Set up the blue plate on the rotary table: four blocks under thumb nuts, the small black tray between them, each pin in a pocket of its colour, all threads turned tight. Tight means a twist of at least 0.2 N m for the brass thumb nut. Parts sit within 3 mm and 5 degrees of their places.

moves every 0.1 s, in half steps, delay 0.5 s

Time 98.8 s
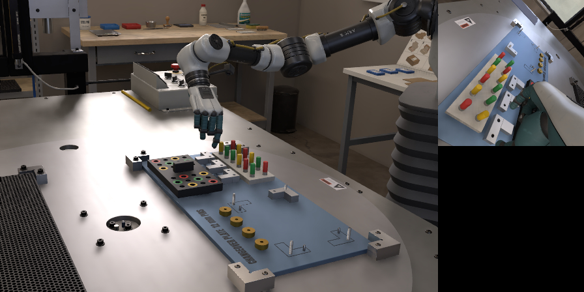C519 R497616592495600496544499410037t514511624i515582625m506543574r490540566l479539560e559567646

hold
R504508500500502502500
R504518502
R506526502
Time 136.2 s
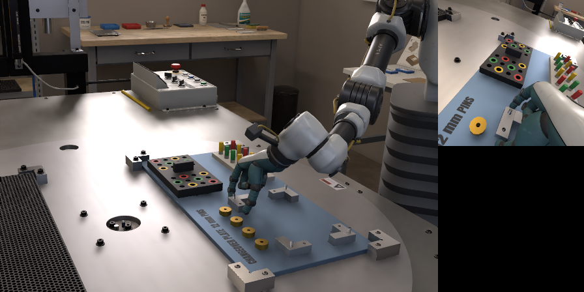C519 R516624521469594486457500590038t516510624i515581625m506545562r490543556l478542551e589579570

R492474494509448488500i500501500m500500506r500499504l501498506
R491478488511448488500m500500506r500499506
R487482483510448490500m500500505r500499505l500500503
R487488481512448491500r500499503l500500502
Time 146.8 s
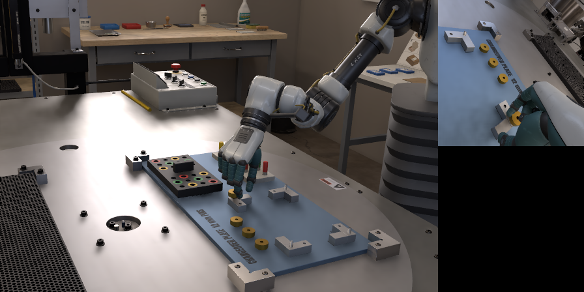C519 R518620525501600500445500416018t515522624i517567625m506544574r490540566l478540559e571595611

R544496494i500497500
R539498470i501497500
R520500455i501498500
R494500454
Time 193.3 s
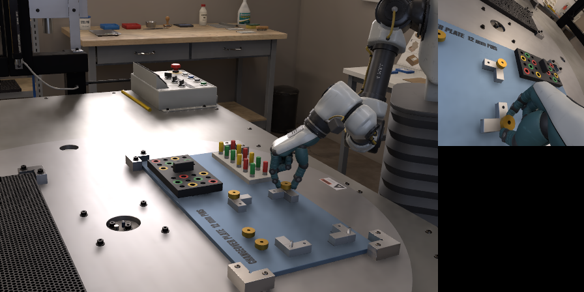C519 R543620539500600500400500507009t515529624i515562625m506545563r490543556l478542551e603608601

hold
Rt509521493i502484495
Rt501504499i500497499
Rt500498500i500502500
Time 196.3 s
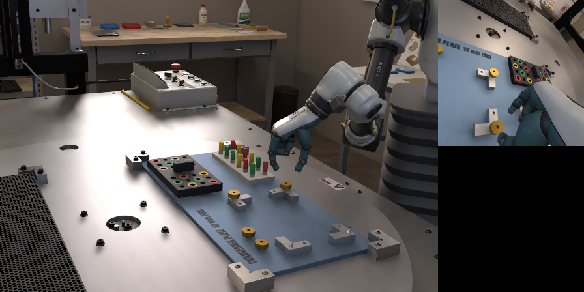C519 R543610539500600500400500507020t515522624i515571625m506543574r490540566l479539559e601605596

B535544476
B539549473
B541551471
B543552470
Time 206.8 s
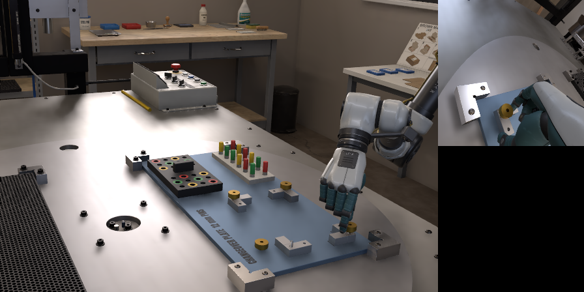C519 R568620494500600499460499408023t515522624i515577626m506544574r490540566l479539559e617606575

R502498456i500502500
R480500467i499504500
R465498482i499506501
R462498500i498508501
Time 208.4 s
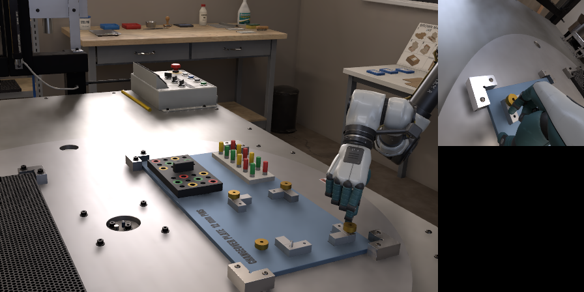C519 R574619498499600500460500409019t515522624i515569625m506544574r490540566l479539560e621608580

R459496518i497512501
R468498535i498507501
R490500544i498498500
R516498541i499495500
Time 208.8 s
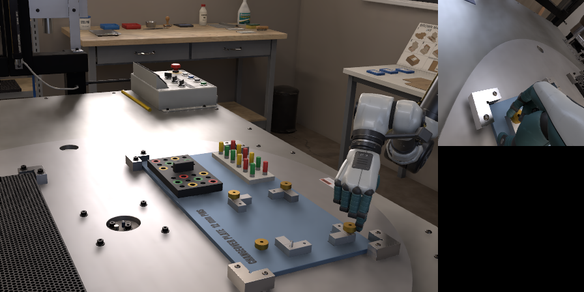C519 R574620491501600500461500408016t515522624i517563624m506544574r490540566l479539560e622608571

R539494528i499494499
R548496502i500495499
R543496476i501494499
R526498459
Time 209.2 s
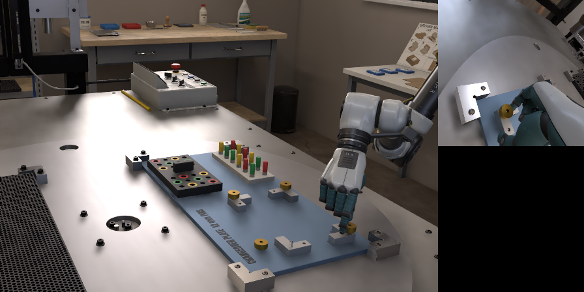C519 R567620495500600500460500408024t515522624i515578626m506544574r490540566l479539560e616605578

R500498454
R480498465i500502501
R465498480i500503501
R462498500i499506501
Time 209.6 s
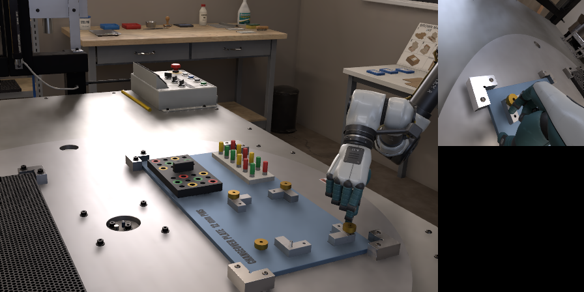C519 R574619498500600500460500408019t515522624i514570625m506544574r490540566l479539560e621608580

R461498520i498508501
R474500537i498501500
R494498544
R518496539i500494500
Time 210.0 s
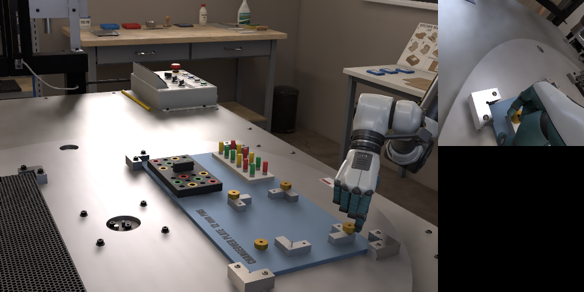C519 R573620491501600500461500408017t515522624i517566625m506544574r490540566l479539560e622608571

R539494526i500494500
R548496504i500495499
R543496478i501495499
R524498459
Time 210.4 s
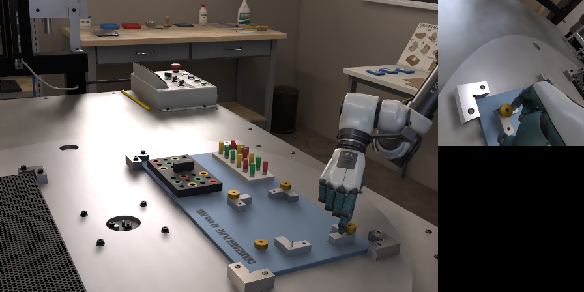C519 R567620496500600500460500408023t515522624i514577626m506544574r490540566l479539560e616605578

R498498456i501501500
R480498467
R465498482i499506501
R462498500i498508501
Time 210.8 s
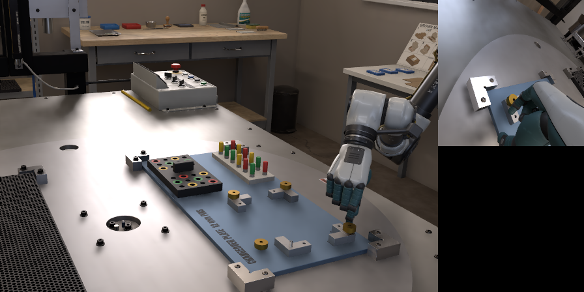C519 R575620498500600500460500408019t515522624i514570625m506544574r490540566l479539560e621608580

R461498518i498509502
R472500535i498502500
R494498544i498497500
R518496539i499495499
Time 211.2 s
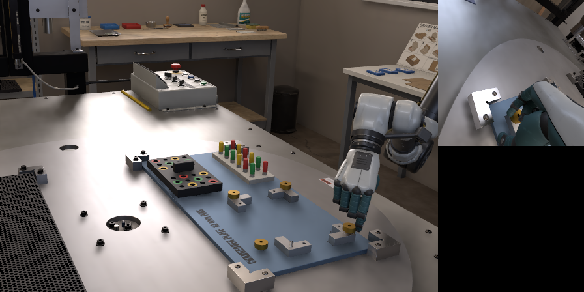C519 R573620491501600500461500408017t515522624i517565624m506544574r490540566l479539560e622608571

R539494526i500494499
R546496502i501495500
R543496478i501495500
R526498461
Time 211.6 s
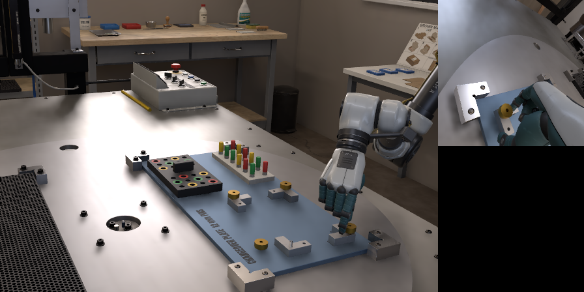C519 R567620494500600500460500408023t515522624i515577626m506544574r490540566l479539560e617606575

R500498456
R480500465i500501500
R465498480
R465498488i499507501
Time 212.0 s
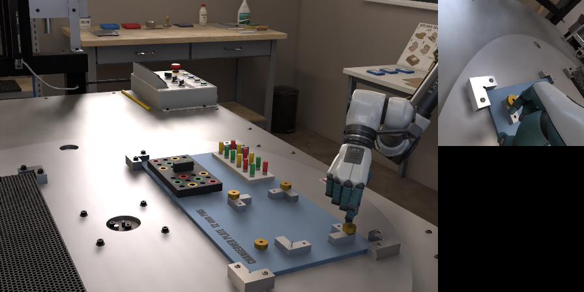C519 R573619499500600500460500408020t515522624i514571625m506544574r490540566l479539560e619607582

R469498488i498509501
R481500489i498504500
R494498492
Ri500499500
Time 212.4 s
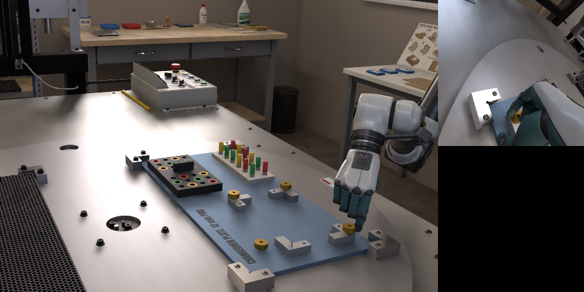C519 R574620491500600500460500408017t515522624i516565624m506544574r490540566l479539560e623608571

Ri500498500
Ri500498500
R504496502
R506496510
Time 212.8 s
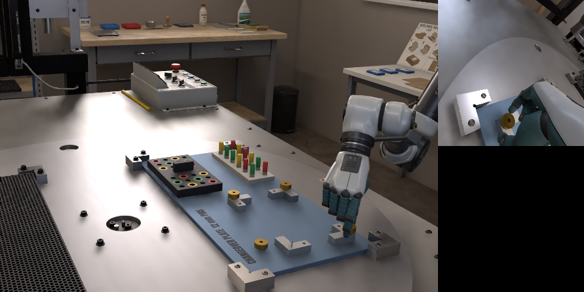C519 R568620489500600500460500408021t515522624i515574625m506544574r490540566l479539560e620606569

R507496520
R499496528
R488496531
R492498538i500495499
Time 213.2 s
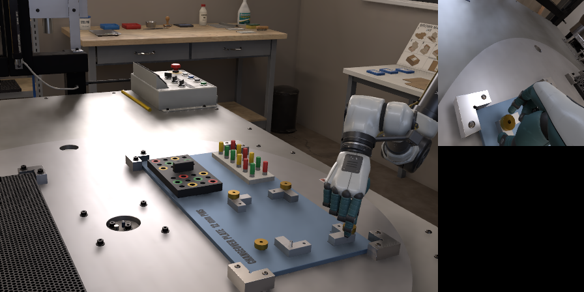C519 R569620488500600500460500408021t515522624i515572625m506544574r490540566l479539560e620606568

R506498542i501492499
R528498535i501491499
R545496520i502490499
R547496490
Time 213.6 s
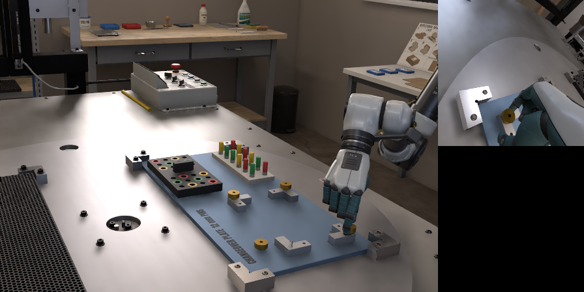C519 R568620492499600500460500408023t515522624i515577626m506544574r490540566l479539560e618606574

R536498468i500498500
R512498457i500502500
R490498461i499503500
R471498475
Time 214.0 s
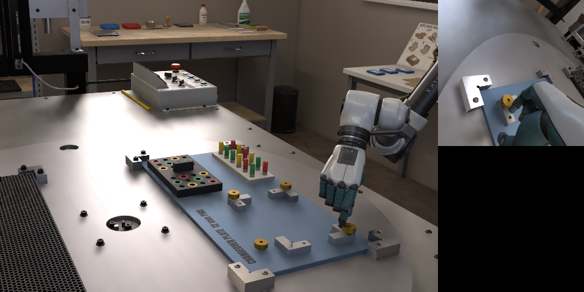C519 R570620499499600500460500408021t515522624i514572625m506544574r490540566l479539560e616605582

R464496490i499504501
R461496510i498508502
R463496528i498508502
R480500541i498500500
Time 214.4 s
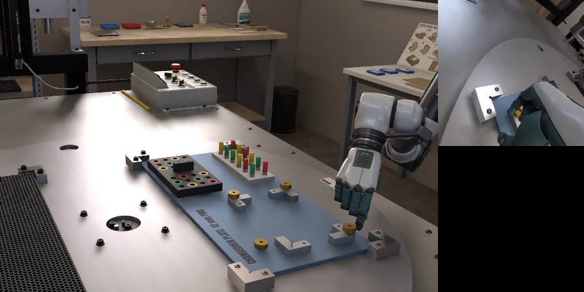C519 R575620493500600500460500408018t515522624i516567624m506544574r490540566l479539560e624608572

R504498544i498495499
R530496536i499493499
R545494518i500493499
R547496490
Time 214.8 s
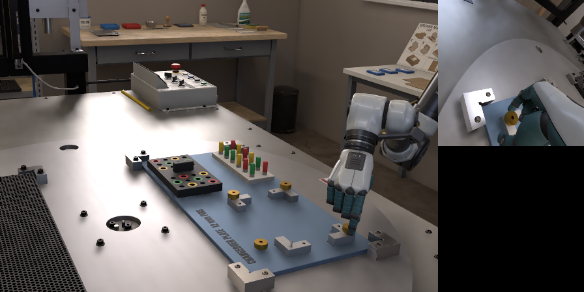C519 R570619491500600500461500408023t515522624i516577626m506544574r490540566l479539560e620607571

R536498468i501497500
R510498456i501499500
R490500461i501501500
R471498475
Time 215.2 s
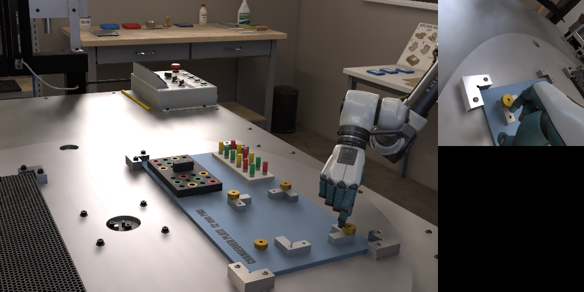C519 R571619499499600500460500408021t515522624i514572625m506544574r490540566l479539560e618606582

R465498486
R467498488i498506501
R475498487i498504501
R491498488i498500500
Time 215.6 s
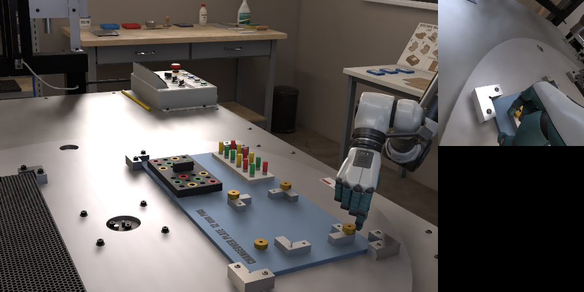C519 R575620492500600500460500408019t515522624i516568625m506544574r490540566l479539560e623608572

R500496492i500499500
Ri500498499
Ri500498500
hold
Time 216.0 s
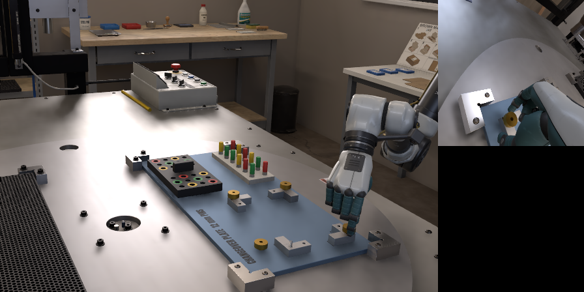C519 R570620490500600500460500408021t515522624i515573626m506544574r490540566l479539560e620607570

R512496501i500499500
R526496499
R540496506
R545498520
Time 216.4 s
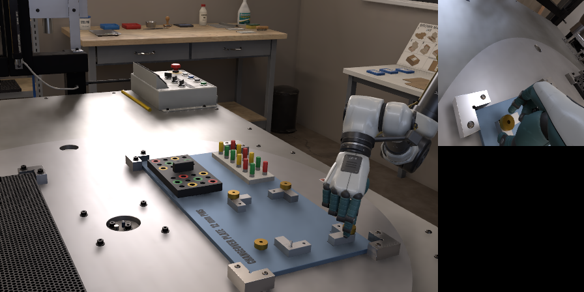C519 R569620488500600500460500408021t515522624i515572625m506544574r490540566l479539560e620606567

R531498528
R505496522
R482496507
R474498493
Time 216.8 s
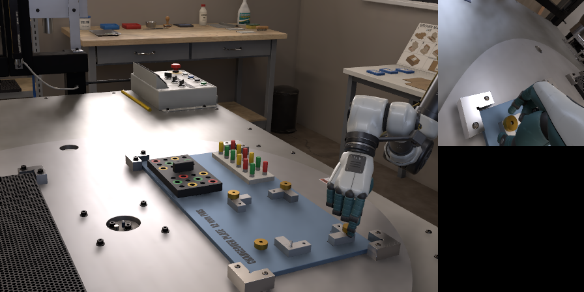C519 R572620488500600500460500408020t515522624i515571625m506544574r490540566l479539560e624608567

R470498491
R464498500i498504501
R461496516500502502500i498506501
R470498531i498501500
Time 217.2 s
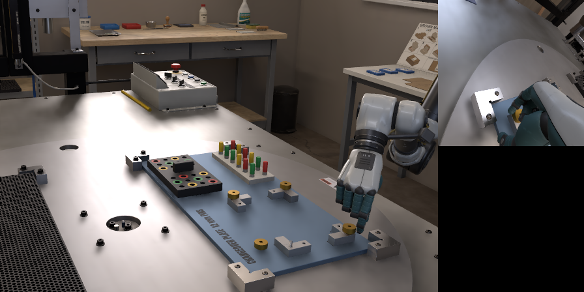C519 R575620492499600500460500408020t515522624i515571625m506544574r490540566l479539560e625609571

R484498533i498496499
R487496523i499494499
R490496502
R495496474
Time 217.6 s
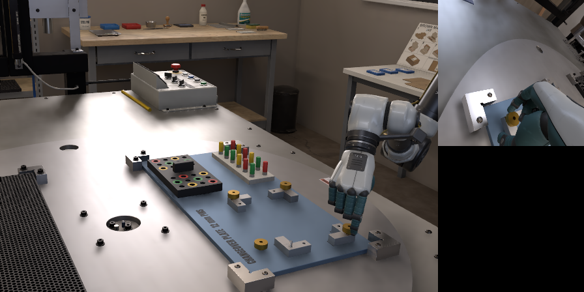C519 R569620491500600500461500408023t515522624i516576626m506544574r490540566l479539560e619606573

R518498459i501499500
R548498458
R563498479
R560494507
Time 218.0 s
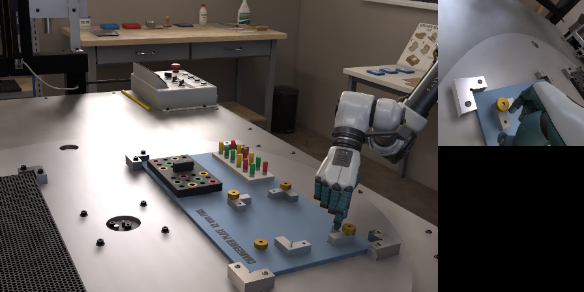C519 R565620496500600500460500408021t515522624i514572625m506544574r490540566l479539560e615604578

R535496524
R505498522
R482498507
R472498491
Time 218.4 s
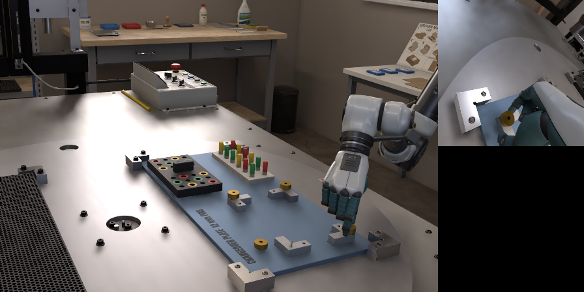C519 R572620489500600500460500408021t515522624i515572625m506544574r490540566l479539560e623608568

R469496488
R464496500
R465498516i498502500
R476498531i498498500
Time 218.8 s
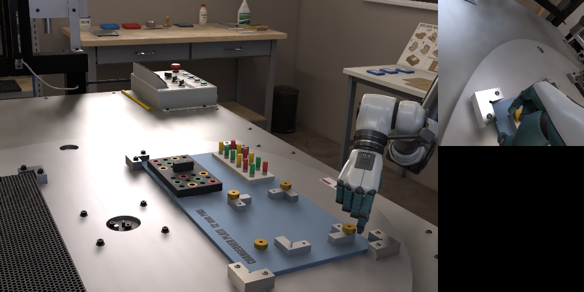C519 R575620492500600499460499408020t515522624i516571625m506544574r490540566l479539560e624609572

R486498533i498495499
R489494523i499494499
R490496502i500495499
R493496476i501498500
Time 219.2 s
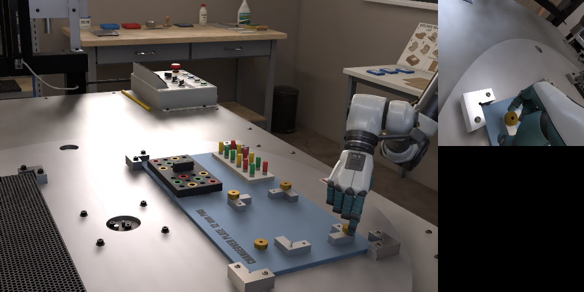C519 R570620491500600499461499408022t515522624i516575626m506544574r490540566l479539560e620607571

R506498460i501500500
R522498459
R525498471
R519496485
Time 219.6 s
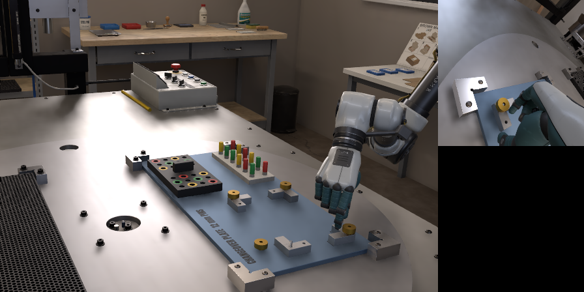C519 R566620496500600500460500408020t515522624i514571625m506544574r490540566l479539560e615604578

hold
hold
hold
hold
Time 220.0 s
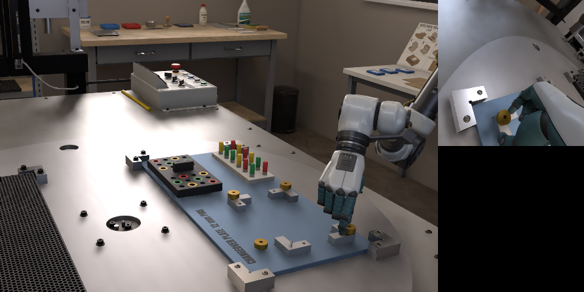C519 R568620489500600500460500408020t515522624i515571625m506544574r490540566l479539560e618606571

R502498500500480500500
R502498500500462500500
R500498500500450500500
R502498500500452500500
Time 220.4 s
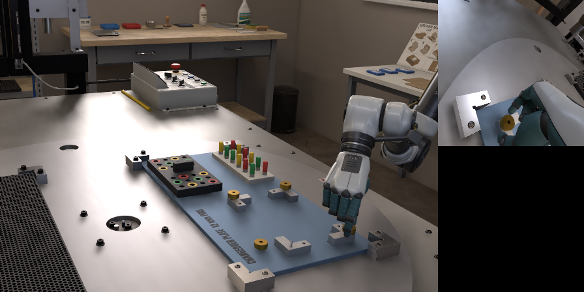C519 R569620488500600500460500408020t515522624i515571625m506544574r490540566l479539560e620606568

R502496500500466500500
hold
hold
hold
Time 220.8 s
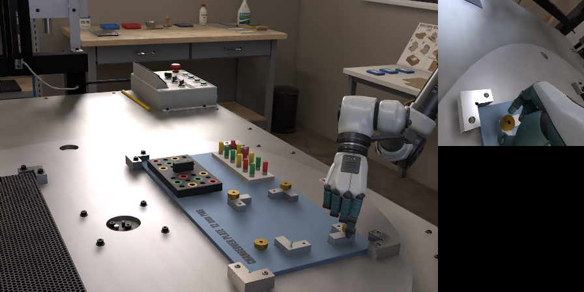C519 R569620488500600500479500402020t515522624i515571625m506544574r490540566l479539560e615604570

R502496500500504500500t500504500i500497500
R502496500500508500500
Rt500504500i500497500
R504496500500504500500t500504500i500497500
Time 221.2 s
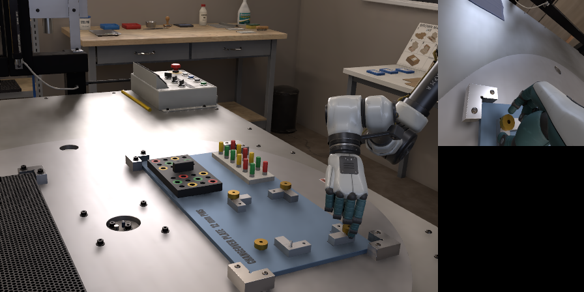C519 R569620488500600500494500400020t515522624i515571625m506544574r490540566l479539560e612602571

Rt500504500i500497500
R502498500t500504500i500497500
R502498500t500499500i500497500
R502498500500502500500i500497500
R502496500500510500500t500501500i499500500
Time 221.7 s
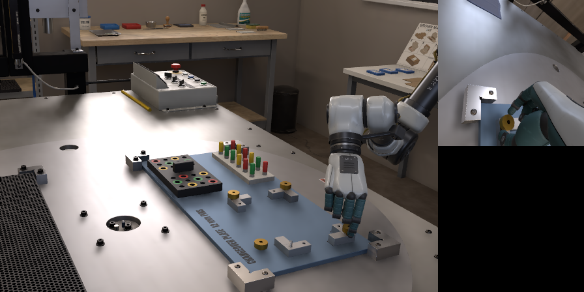C519 R569620488500600500490500400014t515526624i515568625m506544574r490540566l479539560e613602571

R502498500500520500500t501514497i501489497m500500498r500500499l500500499
R502498500500526502500t502525492i503478492m500500497r500500497l500500497
R504496500500528502500t503532487i505471487m500500497l501500497
R502496500500530500500t504531487m500500497r500500497
R502496500500530500500t505531487i505471487m500500497r500500497l501501498
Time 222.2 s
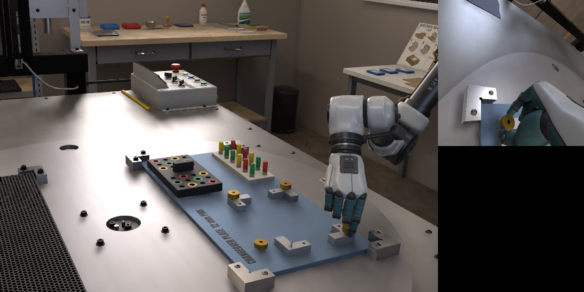C519 R569620488500600500489500401012t515527624i515565625m506544574r490540566l479539560e613603571

R502496498500526500500t506531487m500500497l500500498
R502496498500522502500t507531487m500500497r500500497l500500498
R502496500500520502500m500500497l500500498
R502496500500520500500m500500497r500501497l500501498
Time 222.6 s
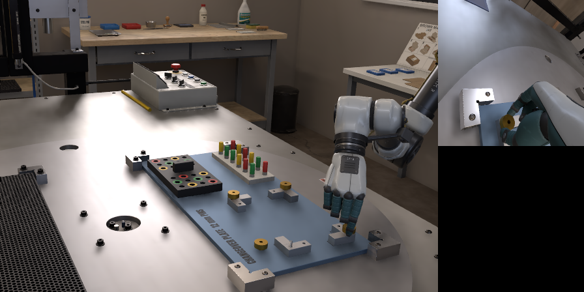C519 R569620488500600500472500404008t514531624i517564625m507544571r490540563l479539557e617605569

R502496500500520500500
R502496500500520500500t508531486m500501497l500501498
R502496500500520502500r499501499
R502496500500520500500
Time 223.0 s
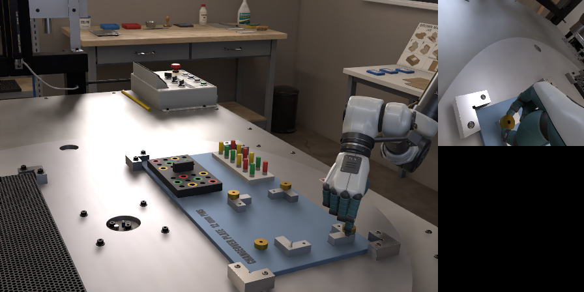C519 R569620488500600500457500410008t513531624i516563625m507544567r491540559l479540554e622607567

R502496500500522500500
R500496500500522500500t508531487r500501499l500501499
R502496500502520500500
R502496500502520500500
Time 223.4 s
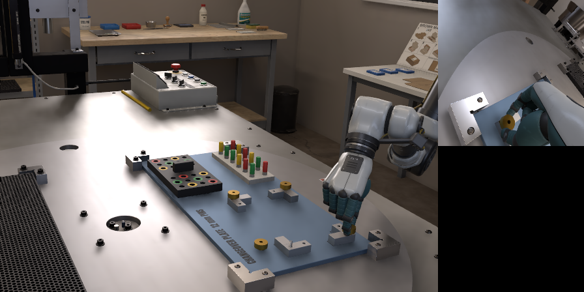C519 R569620488500600500445500416008t513531624i516563625m507544564r491541557l479541552e625608565

R502496500500520502500
R502496500500520502500t509532487i504472488r500501500
R502496500500516500500
R500496498500512500500
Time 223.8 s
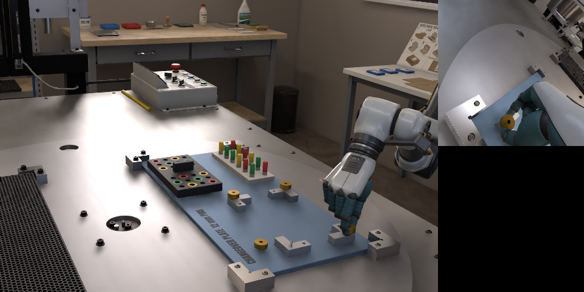C519 R569620488500600499434500425008t513531624i516563625m507545563r490542556l478542551e628609562

R502496498500508500500
R502496498500508500500t510532486i502472487
R502496498500508500500
R502496500500508500500t511533486
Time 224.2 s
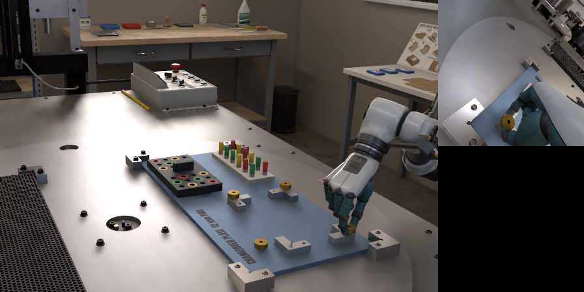C519 R569620488500600500425500434008t513531624i518563625m507545563r490543556l478542551e631609559

R502496500500512502500
R502496500500516500500t512533486
R502496500500516500500
R502496500500512500500
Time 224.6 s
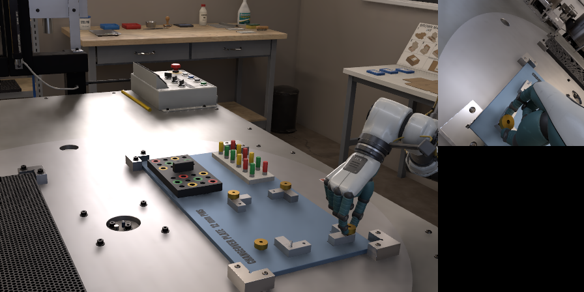C519 R568620488500600500421500438008t513530624i518563625m507545563r490543556l478542551e632609558

R502496500500508502500t513533486
R502496500500508500500
R502496500500508500500
R502496498500508500500
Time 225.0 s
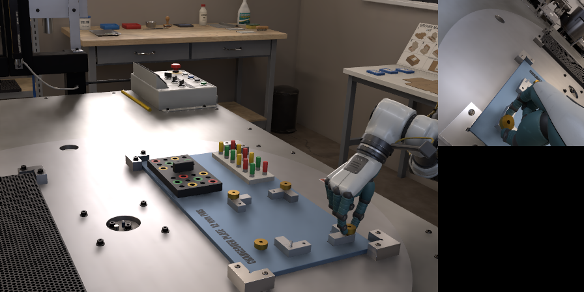C519 R568620488500600500417500444008t513530624i518563625m507545563r490543556l478542551e634609556

R502496498500508500500t513533485i503473488
R502496498500508500500
R502496500500508500500
R502496500500508502500t513534485i505474489
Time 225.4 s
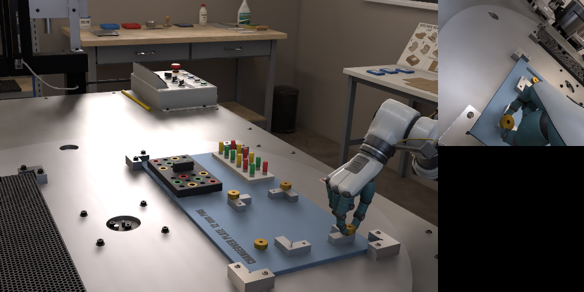C519 R568620488500600500414500449008t514530624i518563625m507545563r490543556l478542551e635609555

R502496500500508502500
R502496500500510500500
R500496500500510500500
R500496500500508500500
